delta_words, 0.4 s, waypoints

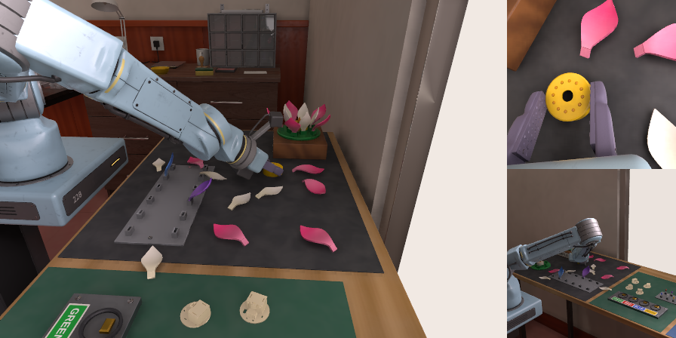R 48 306 622, 71 58 39, 48 0 -88, 44. Camera 324, 0 44 90, 100 0 0

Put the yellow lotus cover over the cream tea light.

R left 2 up 12 away 2 tipaway 0 close 10
